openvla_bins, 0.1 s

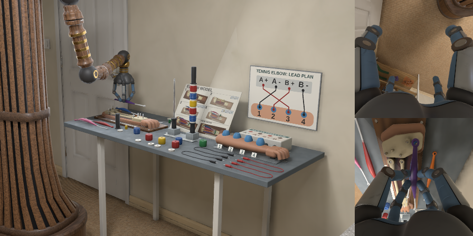R -351 -124 2941, -1 97 24, 100 -1 8, 27, tips 0 -24 178, 23 1 179, 1 23 178, -22 -1 179. L -1142 -238 3099, 8 95 29, 47 22 -85, 195, tips 0 110 179, 110 0 179, 0 -110 179, -110 0 179. Base. Camera 706, 1 -97 -23

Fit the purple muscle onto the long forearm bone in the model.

122 133 112 129 127 127 16 128 128 128 128 128 128 128 128 128 128 128 128 128 128 128 128 128 128 255 128 128 128 128 128 128 128 128 128 128 128 128 128 128 128
